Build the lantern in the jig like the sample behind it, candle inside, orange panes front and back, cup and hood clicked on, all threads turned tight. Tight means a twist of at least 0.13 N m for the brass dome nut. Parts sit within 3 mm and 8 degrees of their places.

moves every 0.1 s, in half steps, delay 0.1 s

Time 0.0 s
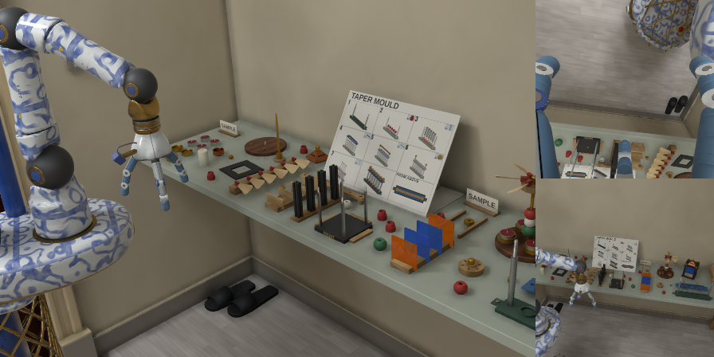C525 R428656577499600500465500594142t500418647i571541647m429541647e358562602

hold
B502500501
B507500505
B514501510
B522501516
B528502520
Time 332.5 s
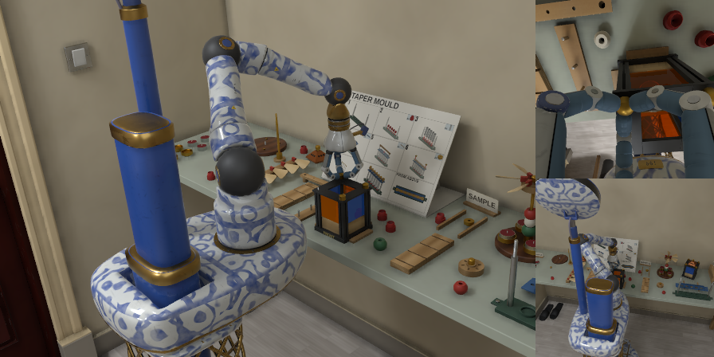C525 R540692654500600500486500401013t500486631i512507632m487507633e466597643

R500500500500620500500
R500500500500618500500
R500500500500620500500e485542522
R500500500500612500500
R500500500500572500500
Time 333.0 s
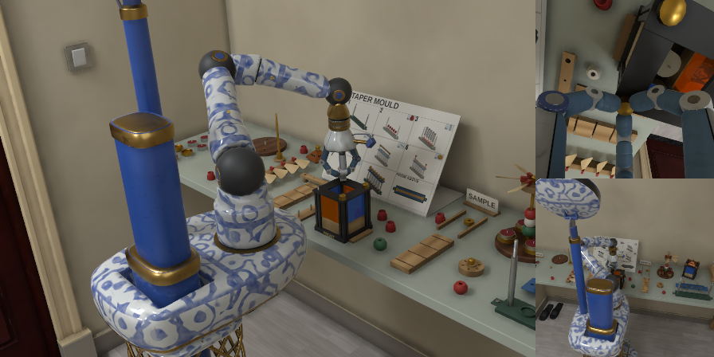C525 R541692654500600500406500466013t500486631i513507632m487507632e462608649

R500500500500526500500
R500500500500504500500
hold
Rt500505497i491496494m509495493
Rt500502499i497498498m503498498
Rt500499500i501500500m499500500
Rt500499500i501501500m499501500
Rt500498500i501501500m499501500
Rt500498500i501501500m498501500
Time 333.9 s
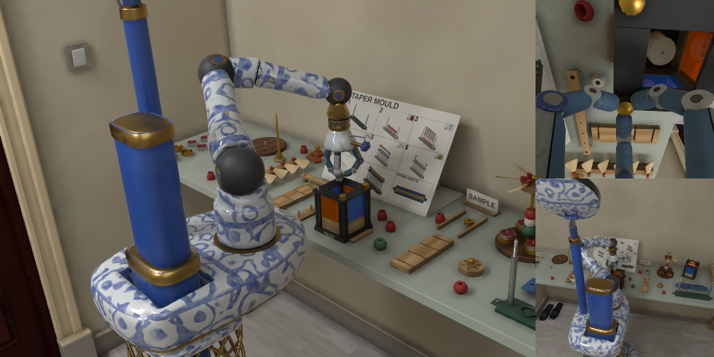C525 R541692654500600500403500477018t500484632i515508633m485508633e462608649

Rt500497500i502502500m497502500
Ri502502500
hold
Rt500499500
R500498500500492500500
R500498500500452500500t500499501e502490496
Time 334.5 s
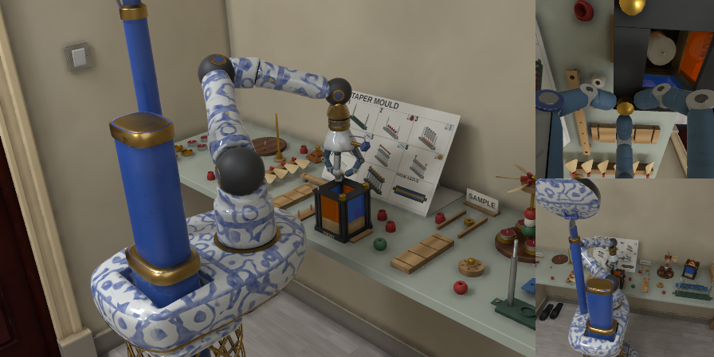C525 R541692654500600500403500475023t500481632i517510633m483509633e462608649

R500500500500408500500
R500500500500386500500
R500500500500382500500e514460480
R500498500500380500500
R500498500499380499500
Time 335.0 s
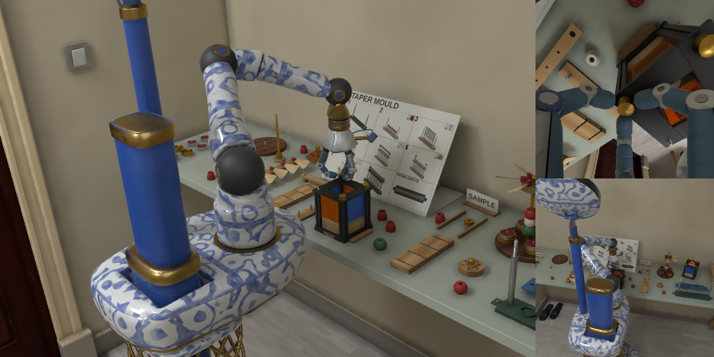C525 R540692654500600500466500406024t500480633i517510633m483509633e465599645

R501498499499382499500e520462474
R500500500500382500500
R500500500500382500500e524464473
R501498499500380500500
R500498500500380500500
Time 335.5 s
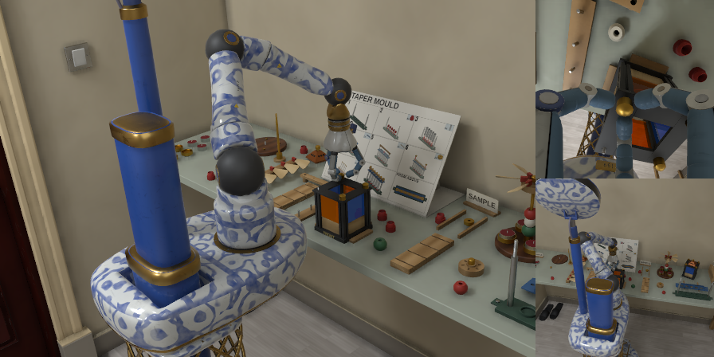C525 R540692654500600500568500427024t500480633i517510633m483509633e471589637

R501498501500382500500e529470472
R500500500500382500500
R500500500499382499500
R501498499499382499500
R501498499499382501500e530478473
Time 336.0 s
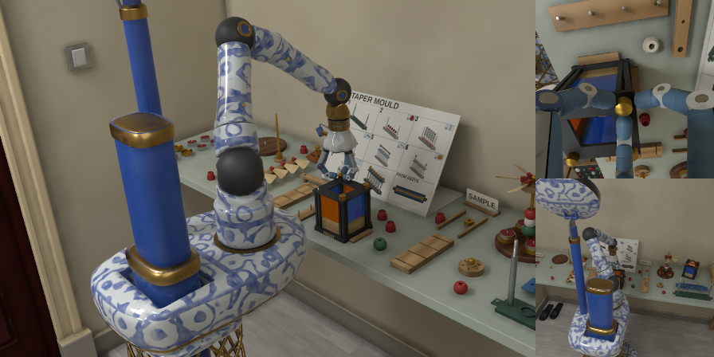C525 R540692654501600500596499527024t500480633i517510633m483509633e479581629

R500498500499382501500
R500500500500382500500
R500500500500382500500
R500500500500382500500e525488480
R500500500499382499500
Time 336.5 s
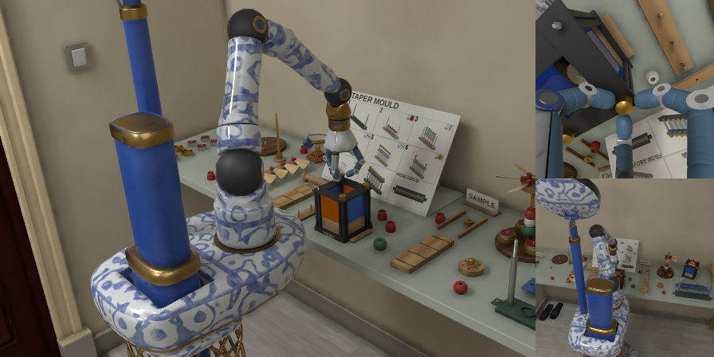C525 R541692654500600500521500598024t500480633i517510633m483509633e487576622

R500500500499382499500
R501498499499382501500
R500498500499382501500
R500500500500382500500e519494483
R500500500500380500500
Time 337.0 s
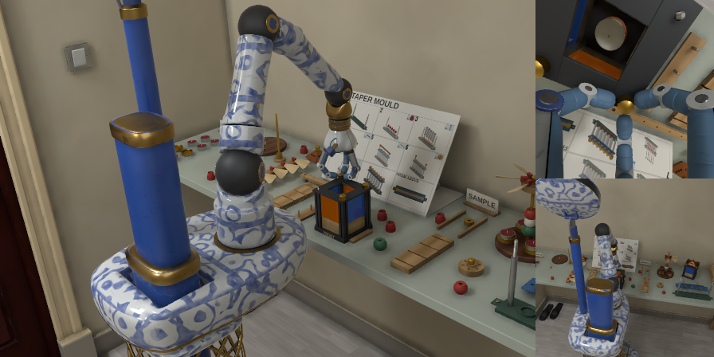C525 R541692654500600500423500564024t500480633i517510633m483509633e494574616

R500500500499380499500
R500500500500382500500
R499500499500382500500
R500498500500390500500t500503500i498499500m503499500e515498487
R500498500500430500500t500505500i496497500m505498500
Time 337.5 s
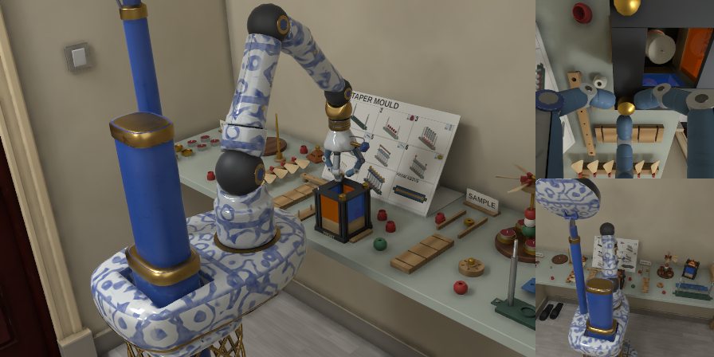C525 R541692654500600500407500462023t500481633i517510633m483509633e499573612

R500500500500474500500t500505500
Rt500505500i496497500m504497500
Rt500504500i500500499m500500499
Rt500501499i497499498m503498498
Rt500504496i492496494m508496494
Rt500507494i488493491m512493491
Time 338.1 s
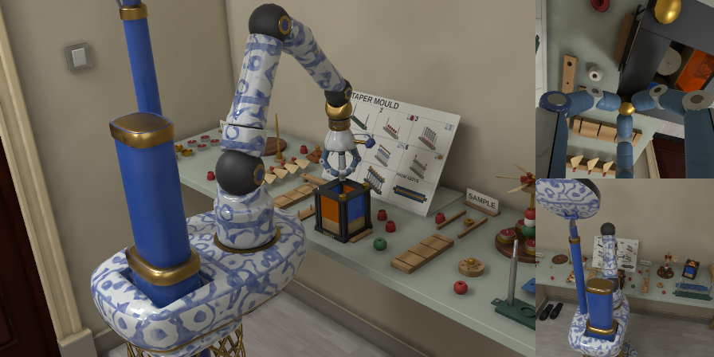C525 R540692654500600500412500452014t500486632i514508632m487508632e500573611

R500500500500508500500t500508494i487492491m513493491
R500498500500548500500i488493492
R500498500500592500500t500507495
R500498500500614500500
R500500500500618500500
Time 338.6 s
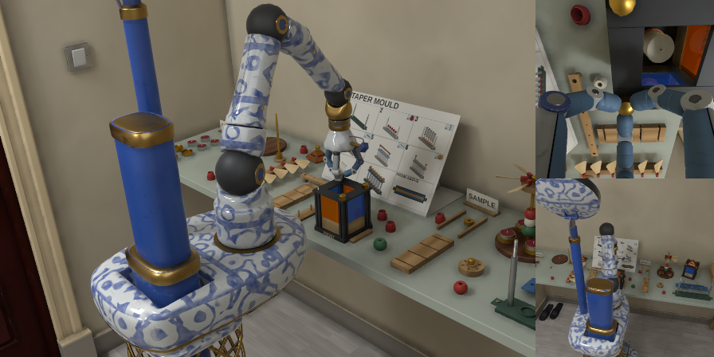C525 R540692654500600500400500506013t500487632i514507632m488507632e497573613

R500500500500620500500e473504521
R500498500500620500500
R500498500500618500500
R500500500500618500500
R500500500501620499500e472510522
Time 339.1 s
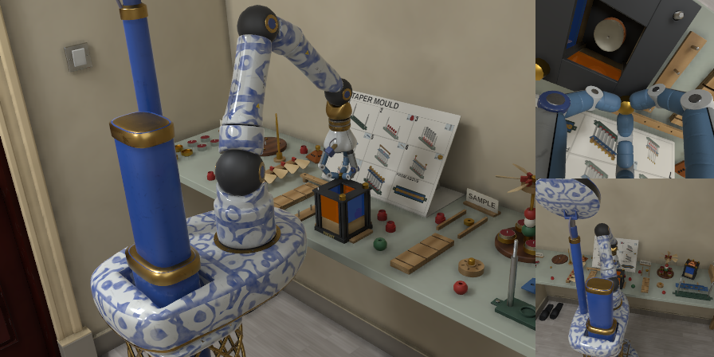C525 R540692653500600500459500591013t500486632i514506632m488507632e492575618

R501498501501620499500
R500498503500620500500i486495491m510494493
R500500503500618500500
R500500503500618500500e469516528
R501498501501618501500
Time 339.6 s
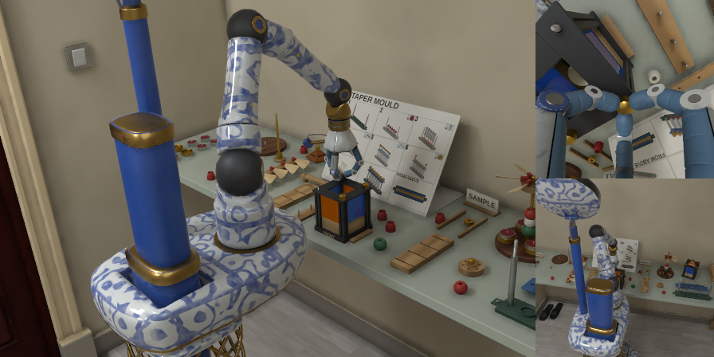C525 R540692653500600500562500578013t500486632i513506632m488506632e484578625

R501500501501620501500
R501500501500618500500e466524531
R501500501500618500500
R500500503500618500500
R501500501500620500500t500509494i488496492e465532533
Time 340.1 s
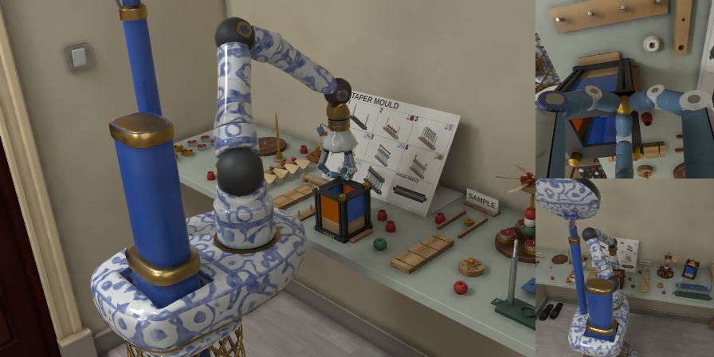C525 R540692653500600500598500481013t500486632i513507632m487506632e476584632

R501500501500620500500
R501500501500618500500
R503500500500618500500e473538532
R501500501500620500500
R500500500500620500500
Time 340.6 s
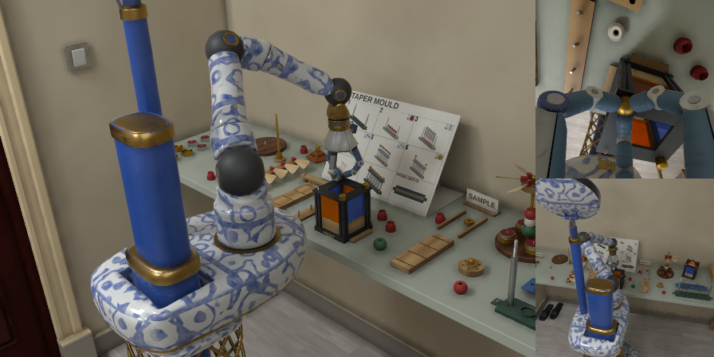C525 R540692654500600500528500404013t500487631i512508632m487507632e468593641

R501500499500620500500t500507495i488494491m512493491e476542527
R501500499500620500500
R500500500500618500500
R500500500500620500500e483542523
R500500500500620500500
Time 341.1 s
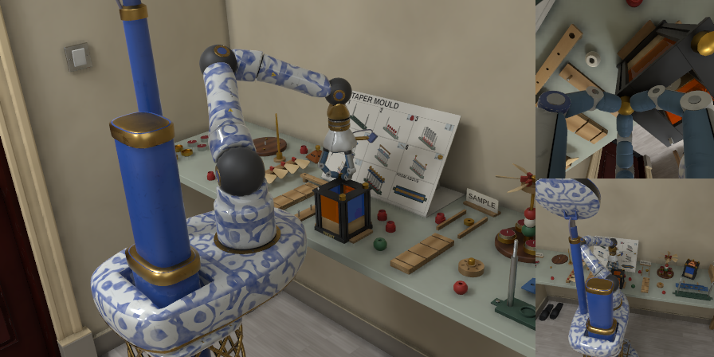C525 R541692654500600500427500431013t500487632i513508632m487507632e463604647

R500500500500610500500
R499500499500570500500e489526512
hold
R500500500500504500500
hold
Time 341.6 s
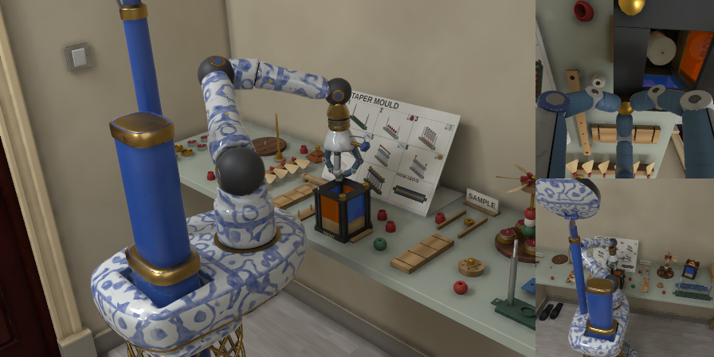C525 R541692654500600500403500478013t500486632i513507632m488507632e461609650

Rt500506497i490495494m509495495
Rt500502499i496498498m503498498
Rt500499500i501500500m499500500
Rt500499500i501501500m499501500
Rt500498500i501501500m498501500
Rt500498500i501501500m498501500
Rt500497499i502502499m497502499
Ri503502499
Rt500498500i501501500m498501500
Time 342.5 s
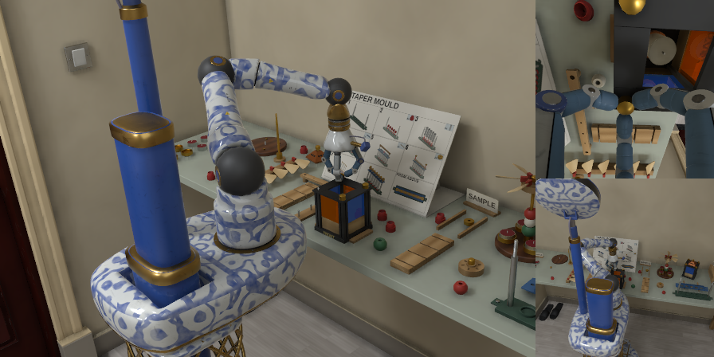C525 R541692654500600500403500477020t500482632i516509632m484509632e461609650

hold
R500500500500492500500t500499501
R500500500500452500500
R501498499500408500500
R501498499500384500500t500499500m500501501e512462481
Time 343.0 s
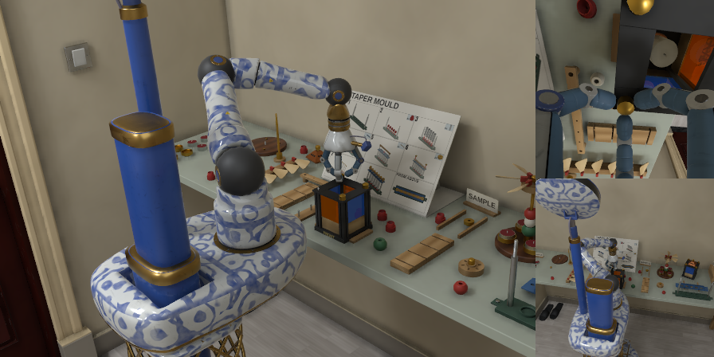C525 R541692654500600500411500455023t500481632i517510632m483509632e463606648

R500500500499378499500
R500500500499380499500
R500498500500380500500e518460478
R501498499500380500500
R500500500500380500500
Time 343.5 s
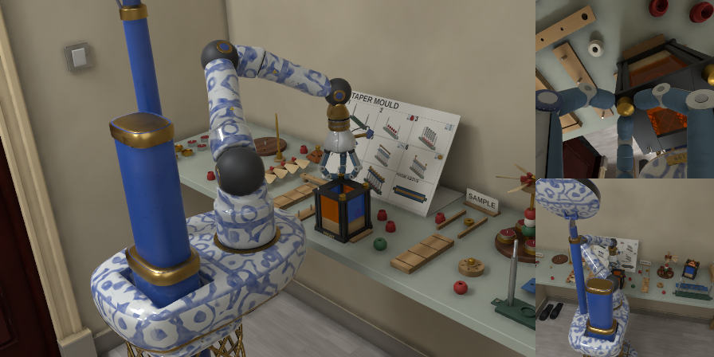C525 R541692654500600500500500400024t500480632i517510632m483510633e467595642

R500498500500380500500e526464472
R500498500500380500500
R500498500499380499500
R501498499499380499500
R500500500499380501500e531472472
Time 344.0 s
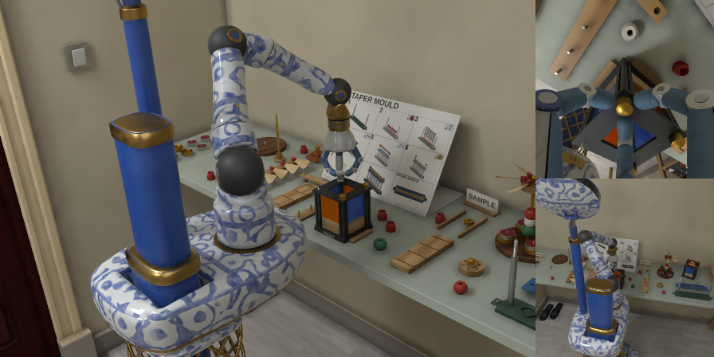C525 R540692654501600500589500455024t500480632i517510632m483510633e474585634

R501500501499380501500
R501500501500380500500
R500498500500380500500e531476472
R499498499500380500500
R500500500500380500500
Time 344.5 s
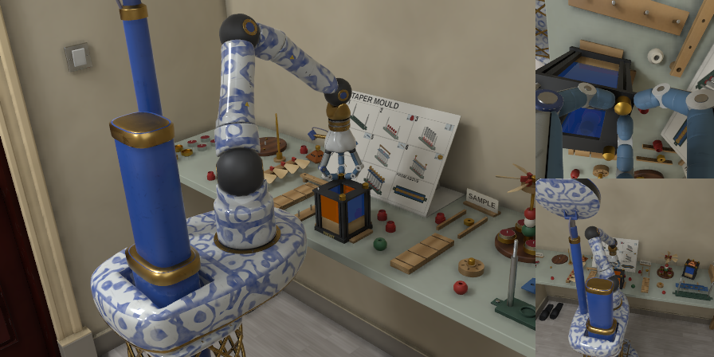C525 R541692654500600500580500560024t500480632i517510632m483510633e483579626

R501500499499382501500e528488478
R500498500497382500500
R500498500499380499500
R501500499500378500500
R501500499500380500500e524492482
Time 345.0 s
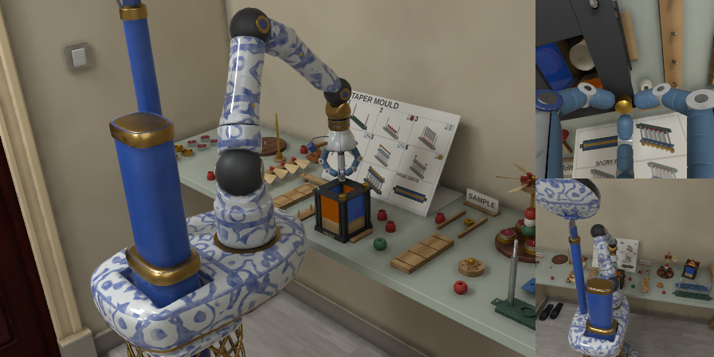C525 R541692654500600500482500598024t500480632i517510632m483510633e491575619

R500500500500388500500t500503500i498499500m502498500
R499500501500430500500t500505500i496498500m504497500
R500500500500474500500t500505500i496498500m504497500
Rt500504500i498499500m505497500
Rt500504500i501500500m505497500
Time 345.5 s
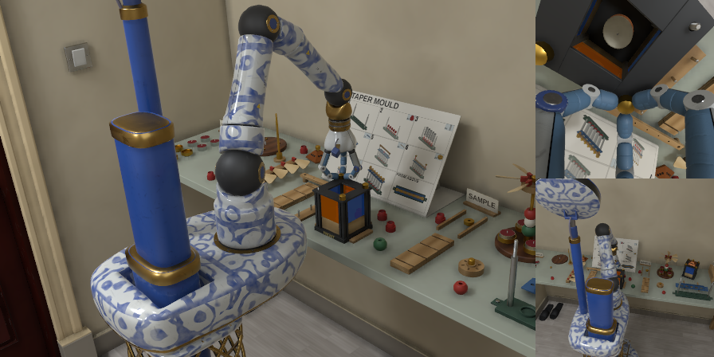C525 R540692654500600500427500568016t500484633i515509633m486508633e493574617

Rt500499500m505497500
Rt500502498i494497497m504498497
Rt500505496i489494494m507496494
R499500499500508500500t500507495i489494493m508496492
R501498499500548500500t500506496i491495494
R501498499500594500500m508496494
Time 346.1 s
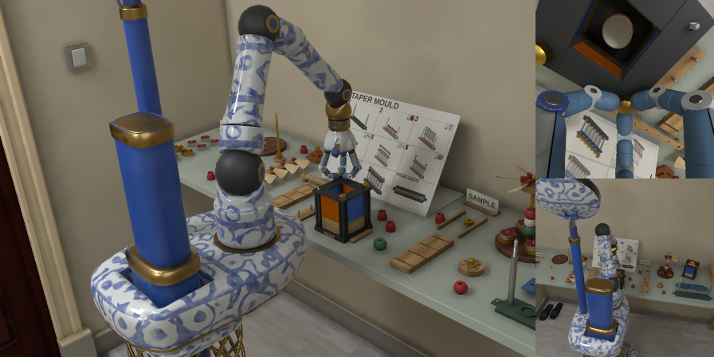C525 R540692654500600500431500573013t500485632i514508632m489506632e493575617

R500498500500616500500i491495494m508495494e473508521
R500498500500620500500t500507496i489494493m509495493
R500498500500620500500t500508495i488493492m510494492
R500498500503620500500m511494492e470512524
R499498501501620499500
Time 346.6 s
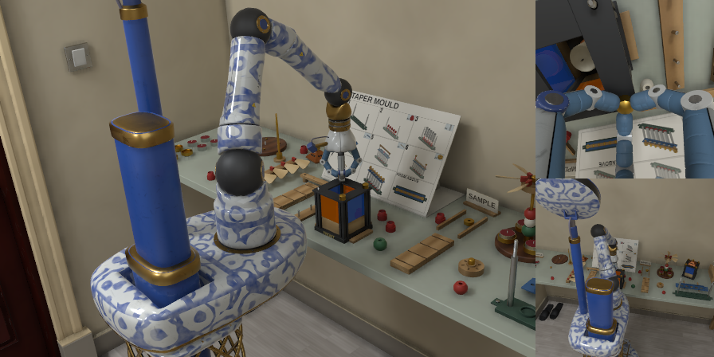C525 R541692653500600500529500596012t500485632i513507632m489506632e486577623

R499498501500620500500
R500498503500620500500
R500498503501620499500e467524529
R500498503501620499500
R500498503501620501500
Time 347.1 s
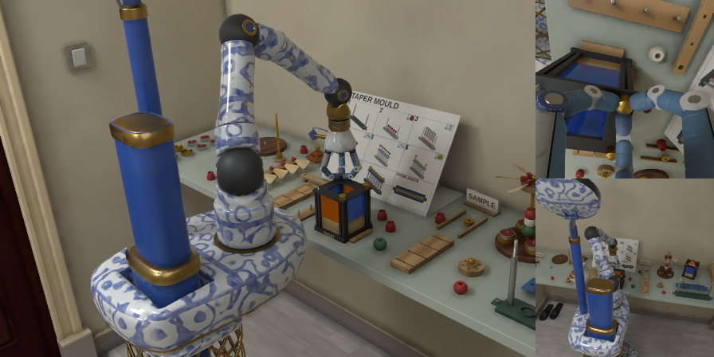C525 R540692653500600500599500517012t500485632i513507632m488506632e478583631

R500500503501620501500e467532535
R500500503500622500500
R500498503499620499500
R503498503500620500500m513494491
R503500503501620499500e471542531
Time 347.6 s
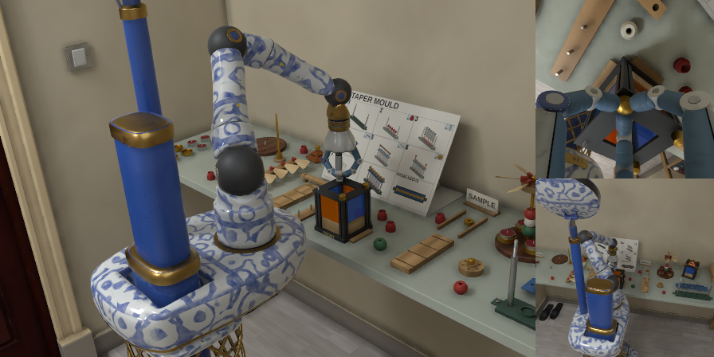C525 R540692653500600500559500419012t500486632i513508632m488506633e470591639

R501500501501620499500
R501500501500620500500
R503500500500622500500e480544526
R503500500500620500500
R503500500500620500500e483544523
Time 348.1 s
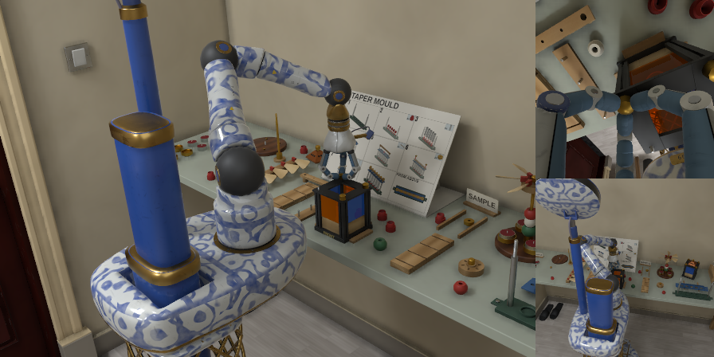C525 R540692654500600500454500411012t500486632i513508632m488507633e464602646

R503500500500620500500
R501500499500614500500
R501500499500572500500
R501500499500528500500
Rt500506496i490493493m510494492
